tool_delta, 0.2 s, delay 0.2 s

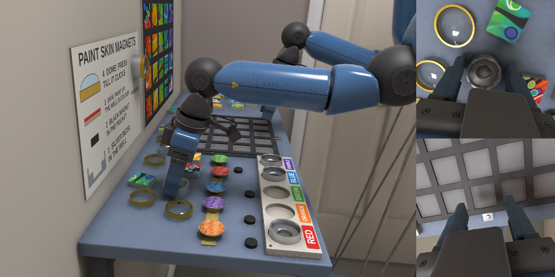R 182 290 967, -25 97 2, 9 0 100, 58. L -56 343 631, -25 97 2, 9 0 100, 63. Base. Camera 362, 1 36 93, 100 -4 0

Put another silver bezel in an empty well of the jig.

L500500500500500500481 B500500500
